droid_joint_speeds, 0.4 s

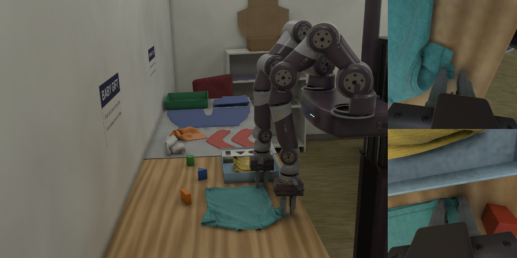R joints -17 38 86 55 1 0 107, 301 -114 14, 2 1 -100, -100 1 -2, 22. L joints -20 37 86 68 1 -12 -71, 243 124 16, 2 0 -100, -100 0 -2, 20. Torso joints 828. Base. Camera 528 1400 734, 3 -96 -29, -100 -1 -5

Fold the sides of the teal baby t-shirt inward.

[0.02, 0.00, 0.03, -0.09, 0.10, 0.07, -0.12, 0.87, 0.00, 0.00, -0.03, -0.01, 0.04, 0.03, -0.04, 0.87, 0.000, 0.000, 0.000, 0.000]
